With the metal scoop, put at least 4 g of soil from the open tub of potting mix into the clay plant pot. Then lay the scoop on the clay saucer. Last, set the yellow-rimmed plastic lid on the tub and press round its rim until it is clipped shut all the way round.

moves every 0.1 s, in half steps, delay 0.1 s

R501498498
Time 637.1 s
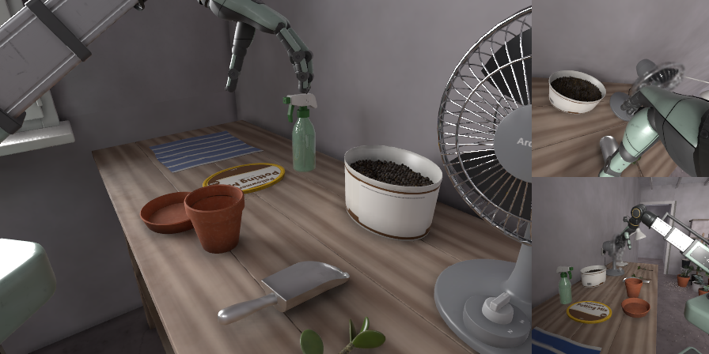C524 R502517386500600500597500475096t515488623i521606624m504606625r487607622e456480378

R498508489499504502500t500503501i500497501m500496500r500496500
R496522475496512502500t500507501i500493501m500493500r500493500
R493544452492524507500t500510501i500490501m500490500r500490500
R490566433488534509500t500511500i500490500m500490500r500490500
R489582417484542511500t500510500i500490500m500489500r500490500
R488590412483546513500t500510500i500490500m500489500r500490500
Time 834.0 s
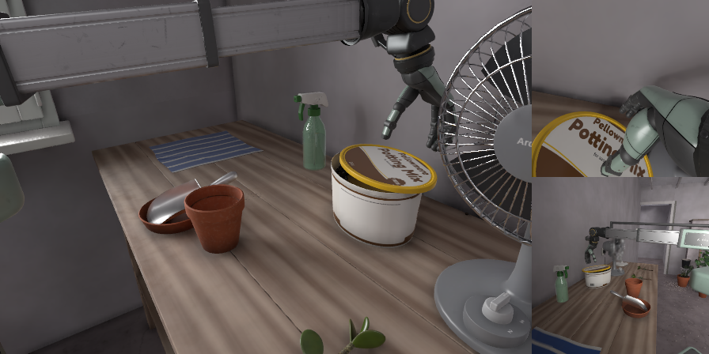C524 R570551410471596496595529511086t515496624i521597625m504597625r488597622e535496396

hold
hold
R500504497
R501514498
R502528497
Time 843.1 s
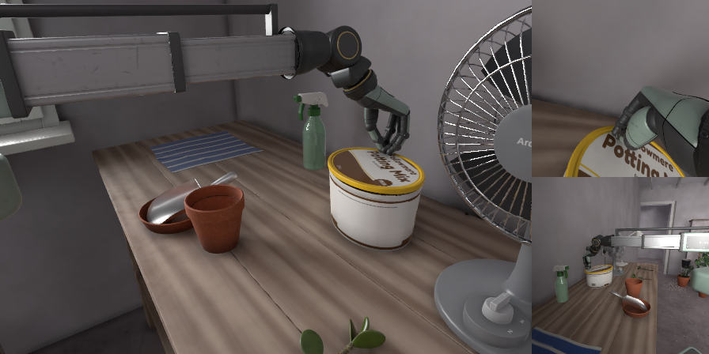C524 R561560424501600500599499513000t512546621i521546623m503547623r488551622e512509405

R503524500
hold
hold
hold
hold
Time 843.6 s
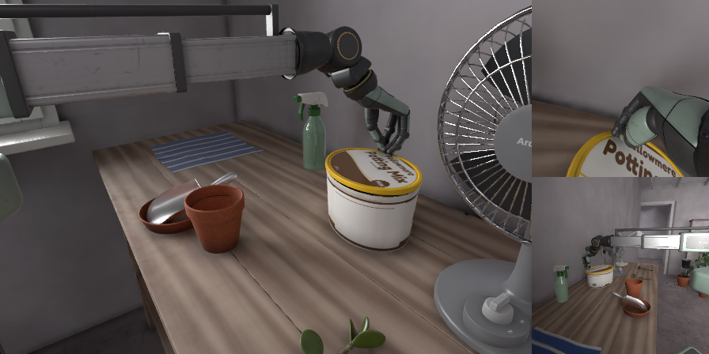C524 R561560424501600500599499513000t512548621i521545623m503547622r488551622e512509405

R502520497
R502508497
R502494497
R502478497
R501466496i497482490
R500466497
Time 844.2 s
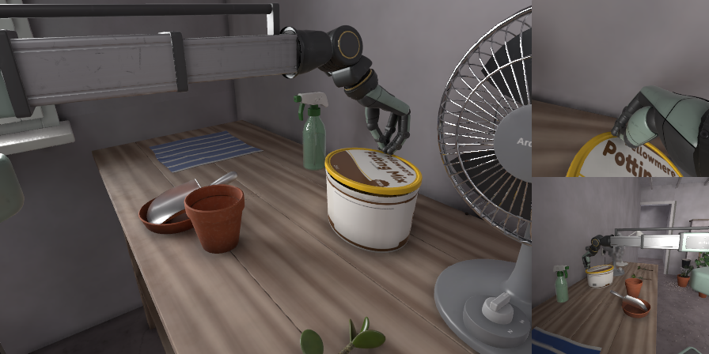C524 R561560424500600500599500513000t513549621i521546623m502548623r488551622e512508405

Ri497481489
hold
hold
Rt507527483i497482490m503492495
Rt505520488i499487493m502494497
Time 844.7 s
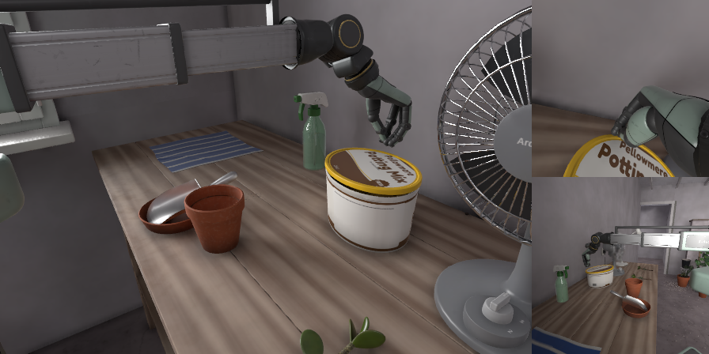C524 R561555424500600500599500513000t513550621i521546624m502548624r488551622e512504405

R500496497t503514491i500492496m501497498r499503500
R500490497t501492500i502511503m498511502r499513501
R500486497500496503500t500467503i504533505m499531504r500524501
R500484497498492506500t499459504i502539504m499535503r500526500
R500488497497486510500t500466502i499526500m501522500r501517499
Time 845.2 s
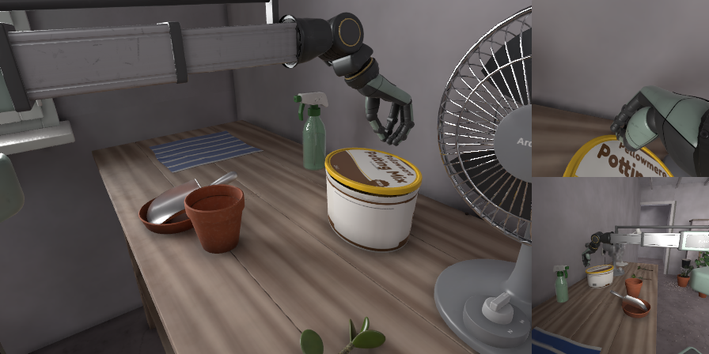C524 R561554424500600500599500513005t513540621i524559627m503562626r487564623e512503405

R498492499495484514500i498512498m501510498r500512499
R498494499495482514500t501494500i497503498r500507499
R498494499495482514500
R500494500495482514500i499500499
R500496500497482515500t501501500
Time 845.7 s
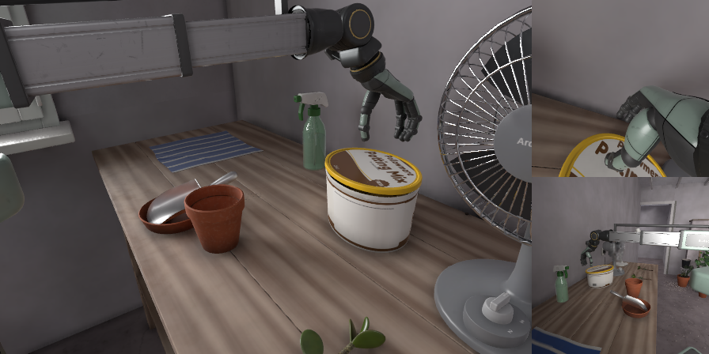C524 R561553424492600496597508524064t514507624i522586626m503586626r487586622e516500404

R501496498497482515500
R500496497495482514500t501501501i499499500m501499500
R500496497495484514500
R500496497495484514500i499499499
R498496499495484514500
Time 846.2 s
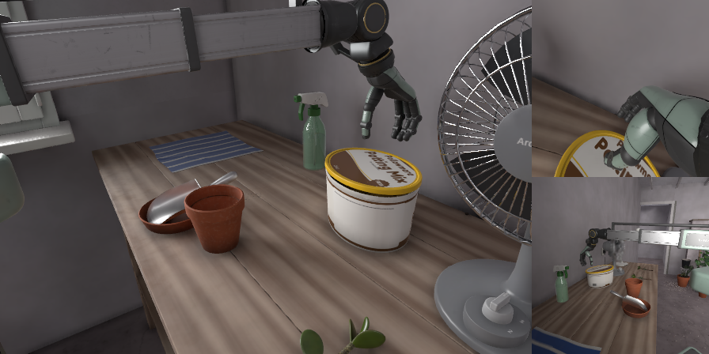C524 R560552424483598492592518535063t515508624i521585626m504586626r487586621e522498404

R498496499495482514500
R498496499495482514500i500501500
R500496497497482515500
R500496497495484514500
R498498499496488512500
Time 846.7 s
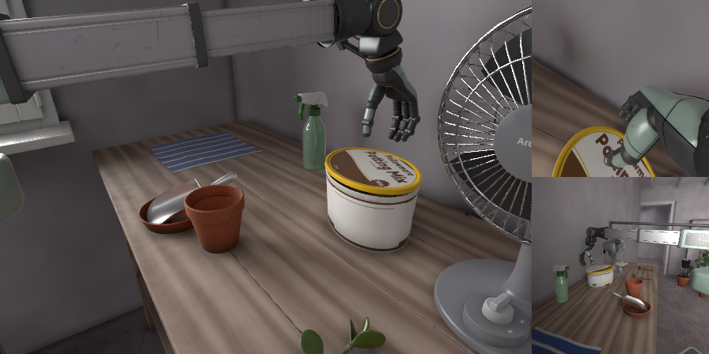C524 R560552424476596486585528545063t515508625i521585625m504585626r487586621e528496405

R500498500497492508500
hold
hold
hold
R498506499
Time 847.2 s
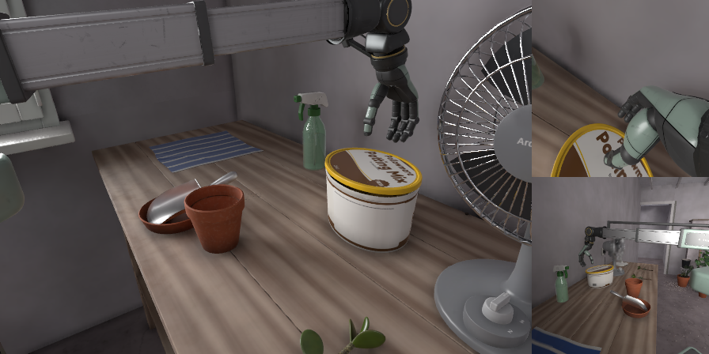C524 R560552424471594482580534549063t515508625i521586625m504585626r487586621e531495405

R498516499
R500532497
R500540497
R493538492
R488526489
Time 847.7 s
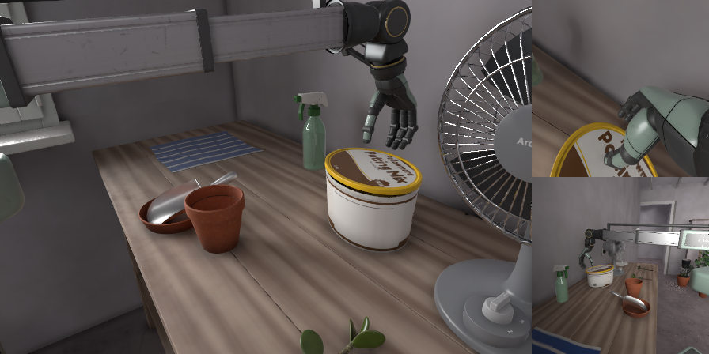C524 R559557424471594482580534549063t515508625i521586625m504585626r487586621e531499405

R486514485
R486506485
R488502486
R488498489
R490498490
